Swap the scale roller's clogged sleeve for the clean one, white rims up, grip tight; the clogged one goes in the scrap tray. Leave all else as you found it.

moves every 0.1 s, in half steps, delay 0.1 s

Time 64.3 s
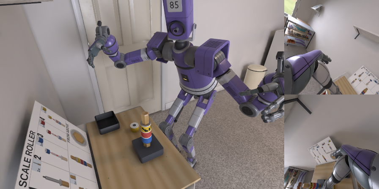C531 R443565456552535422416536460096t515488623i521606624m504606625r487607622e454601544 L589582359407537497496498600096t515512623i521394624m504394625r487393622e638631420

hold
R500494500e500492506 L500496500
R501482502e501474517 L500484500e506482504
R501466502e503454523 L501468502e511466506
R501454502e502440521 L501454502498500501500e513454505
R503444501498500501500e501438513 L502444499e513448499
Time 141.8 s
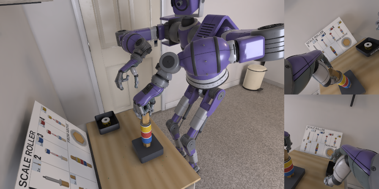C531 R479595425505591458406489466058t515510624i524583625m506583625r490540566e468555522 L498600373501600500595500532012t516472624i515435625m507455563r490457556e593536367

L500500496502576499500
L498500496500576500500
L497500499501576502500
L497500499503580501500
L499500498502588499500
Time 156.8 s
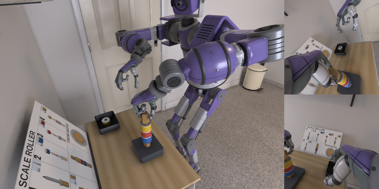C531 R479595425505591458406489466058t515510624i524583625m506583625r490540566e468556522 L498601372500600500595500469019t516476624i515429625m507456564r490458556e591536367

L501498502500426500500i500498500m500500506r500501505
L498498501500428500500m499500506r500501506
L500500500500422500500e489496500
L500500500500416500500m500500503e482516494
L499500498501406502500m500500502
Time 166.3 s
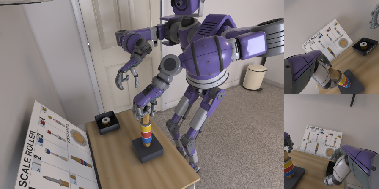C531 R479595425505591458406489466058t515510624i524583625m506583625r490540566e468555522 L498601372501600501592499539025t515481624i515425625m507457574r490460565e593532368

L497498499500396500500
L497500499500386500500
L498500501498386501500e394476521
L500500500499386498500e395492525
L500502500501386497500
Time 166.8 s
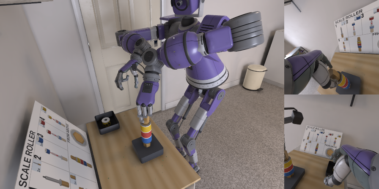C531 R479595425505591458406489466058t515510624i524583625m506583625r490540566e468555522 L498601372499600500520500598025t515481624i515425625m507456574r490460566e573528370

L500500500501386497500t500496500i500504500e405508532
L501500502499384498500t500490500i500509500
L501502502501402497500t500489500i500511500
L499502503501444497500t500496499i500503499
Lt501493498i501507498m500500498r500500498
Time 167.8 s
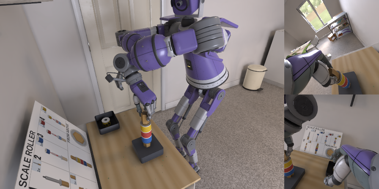C531 R479595425505591458406489466058t515510624i524583625m506583625r490540566e468556522 L498601372500600500431500572012t516472624i515434624m507456570r490460562e549530378

L502500499500584500500m500500497r500500497e552488478
L502500499500606500500m500500497
L502498499500614500500
L502498499501614502500t500485496m500500497r500499498
L500500500501614502500e610526467
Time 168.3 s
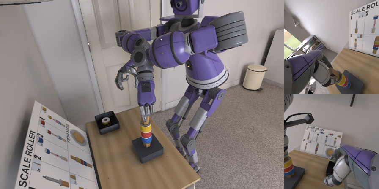C531 R479595425505590458406489466058t515510624i524583625m506583625r490540566e467556522 L498601372500600500506500600012t516472624i516434624m507456566r490459559e563528373

L500500500501616502500
L502500499501612502500m500499498r500499499
L502500499501604502500
L501500497501596502500
L501500497501588502500i502514496r500499499
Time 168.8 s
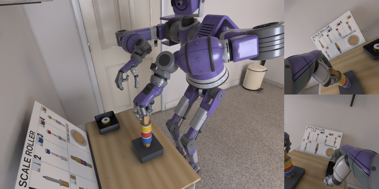C531 R479595425505591458406489466058t515510624i524583625m506583625r490540566e468555522 L498601373501600500587499549012t516472624i515434624m507455562r490458557e589534367

L499500498501578502500
L498500496501574502500
L498500496501576502500
L498500496500576500500
L498500496500576500500
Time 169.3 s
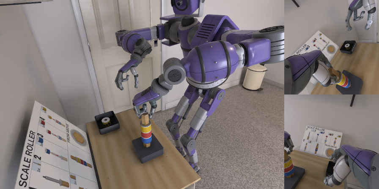C531 R479595425505591458406489466058t515510624i524583625m506583625r490540566e468555522 L498601372500600499598500480012t516472624i515434625m507455562r490457556e594537367

L498500496503582501500
L499498498503590501500t499487496i502513496
L497498499503562501500t500494499i501506499
L497498497502518499500t500501500i500499500
L498498496500478500500t500501500
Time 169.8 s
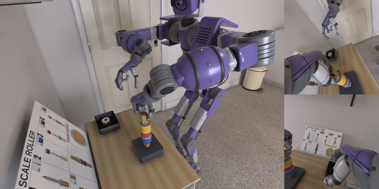C531 R479595425505591458406489466058t515510624i524583625m506583625r490540566e468555522 L498601372499600500568500426013t517472624i516433625m507455562r490457556e583539367

L501500497500452500500t500502500i500499500
L502500499500434500500t500502500i500498500
L502500499500426500500t500504500i500496500
L501500502500422500500t499506500i500494500m500501505r500502504
L501500502502424499500t499506500i500495500m500501506r500501505
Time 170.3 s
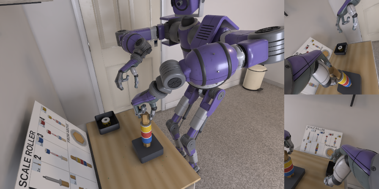C531 R479595425505591458406489466058t515510624i524583625m506583625r490540566e468555522 L498601371500600499593500462017t517475624i515430625m507455562r490457556e591537367

L501500502503426501500m500500506r500501506
L501500502500428500500t499502500m499500506r500501506
L501500502500424500500m499500506e489500500
L500498500500414500500r500501503e481516495
L500500500500406500500
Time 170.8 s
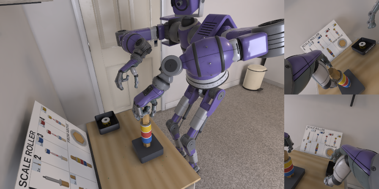C531 R479595425505591458406489466058t515510624i524583625m506583625r490540566e468555522 L498601372501600501593499536025t515481624i515425625m506456573r490459564e593533368

L498498501498398501500r500500501e430476504
L498500501498390501500
L498500501499384498500
L498500501499384498500
L499500503499384498500e391494531
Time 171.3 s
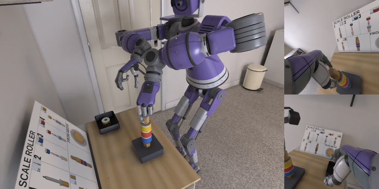C531 R479595425505591458406489466058t515510624i524583625m506583625r490540566e468556522 L498601372499600501524500597025t515481624i515425625m506456574r490459566e575529370

L499500503499386498500t500497500i500502500
L499502503501384497500t500492500i500508500
L497502503501396497500t500489500i500511500
L497500503501434497500i500510500
L499500503t500497499i500503499
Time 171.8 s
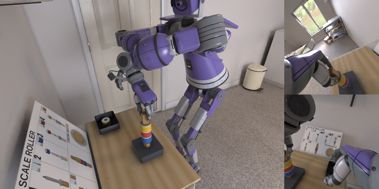C531 R479595425505591458406489466058t515510624i524583625m506583625r490540566e467556522 L498601373499600500433500575014t515473624i515432625m506456574r490459566e551529378

Lt501493498i501508498m500500498r500500498
Lt502486496i502514496m500500497r500500497
L500500500500504500500t501482494i502518494
L500500500500514500500t502478492i503521492m500500497r500500497
L500500500500528500500t501478492i503522492m500500497r500500497
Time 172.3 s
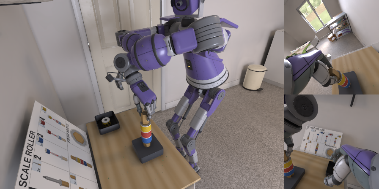C531 R479595425505591458406489466058t515510624i524583625m506583625r490540566e467556522 L498601373500600500432500573011t516471624i515434625m506456571r490459563e549530379

L502498499500548500500t502476492i504524491m500500497
L502498499500566500500m500500497r500500497e543496479
L502500499500580500500m500500497
L502500499501586502500m500500497r500499497
L502500499500586500500m500500497
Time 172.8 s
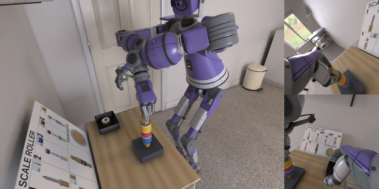C531 R479595425505591458406489466058t515510624i524583625m506583625r490540566e467556522 L498601373500600500480500598011t516471624i515434625m506456566r490459559e558528375

L502500499500584500500
L501500497500578500500t501476491m500499498r500499499
L503498497501568502500
L501498497501558502500
L501500497500548500500
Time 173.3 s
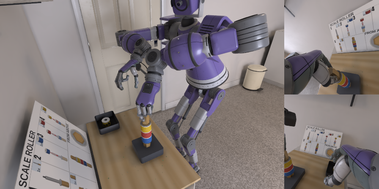C531 R479595425505591458406489466058t515510624i524583625m506583625r490540566e467556522 L498601373500600500547500588011t517471624i515434625m506455563r490458556e576529369

L501498497500542500500
L501498497500540500500
L501498497501540502500
L501498497501542502500t498476492r500499499e537524495
L500498496500542500500
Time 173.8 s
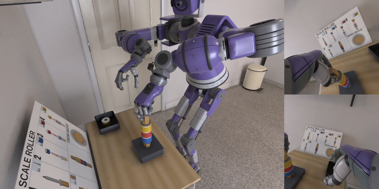C531 R479595425505591458406489466058t515510624i524583625m506583625r490540566e467556522 L498601372500600500577500563011t518471624i515434625m506455563r490458556e587533368

L498498496500542500500
L498498496501542502500
L498498496501540502500
L498498496501530502500
L498498496500520500500t496476491i505525491
